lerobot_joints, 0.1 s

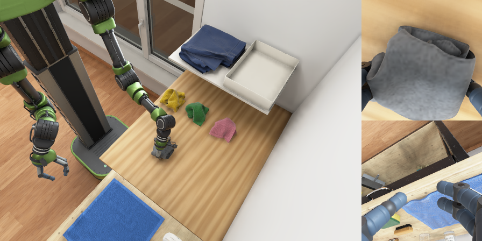R joints 13 -13 145 -43 -107 -95, 376 -362 231, 40 -11 -91, 33 94 4, 37, tips 0 -27 146, 12 27 146, -12 27 146. L joints -10 17 78 29 -79 116, 577 95 25, -3 12 -99, 30 -95 -12, 88, tips 0 53 146, 12 -53 147, -12 -51 147. Torso joints 672. Base. Camera 953 -297 1241, -30 43 -85, 77 64 5
{"right_j1.pos": 12.6, "right_j2.pos": -13.5, "right_j3.pos": 144.5, "right_j4.pos": -42.8, "right_j5.pos": -106.8, "right_j6.pos": -95.3, "right_grip.pos": 29, "right_thumb_x.pos": 0.0, "right_thumb_y.pos": -27.5, "right_thumb_z.pos": 145.6, "right_index_x.pos": 11.5, "right_index_y.pos": 26.7, "right_index_z.pos": 146.2, "right_middle_x.pos": -11.5, "right_middle_y.pos": 26.7, "right_middle_z.pos": 146.3, "left_j1.pos": -10.0, "left_j2.pos": 16.8, "left_j3.pos": 77.8, "left_j4.pos": 29.4, "left_j5.pos": -79.2, "left_j6.pos": 115.6, "left_grip.pos": 70, "left_thumb_x.pos": 0.0, "left_thumb_y.pos": 52.9, "left_thumb_z.pos": 145.6, "left_index_x.pos": 11.5, "left_index_y.pos": -52.7, "left_index_z.pos": 146.8, "left_middle_x.pos": -11.5, "left_middle_y.pos": -51.3, "left_middle_z.pos": 146.5, "t1.pos": 672.4, "forward.pos": 0.0, "left.pos": 0.0, "turn_left.pos": 0.0}

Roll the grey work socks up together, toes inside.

{"right_j1.pos": 12.6, "right_j2.pos": -13.5, "right_j3.pos": 144.5, "right_j4.pos": -42.8, "right_j5.pos": -106.8, "right_j6.pos": -95.3, "right_grip.pos": 29, "right_thumb_x.pos": 0.0, "right_thumb_y.pos": -27.7, "right_thumb_z.pos": 145.5, "right_index_x.pos": 11.5, "right_index_y.pos": 26.9, "right_index_z.pos": 146.1, "right_middle_x.pos": -11.5, "right_middle_y.pos": 26.6, "right_middle_z.pos": 146.2, "left_j1.pos": -10.5, "left_j2.pos": 17.1, "left_j3.pos": 77.5, "left_j4.pos": 28.7, "left_j5.pos": -79.1, "left_j6.pos": 116.2, "left_grip.pos": 53, "left_thumb_x.pos": 0.0, "left_thumb_y.pos": 41.4, "left_thumb_z.pos": 145.6, "left_index_x.pos": 11.5, "left_index_y.pos": -41.1, "left_index_z.pos": 146.9, "left_middle_x.pos": -11.5, "left_middle_y.pos": -38.8, "left_middle_z.pos": 146.5, "t1.pos": 672.4, "forward.pos": -0.1, "left.pos": 0.2, "turn_left.pos": 0.0}
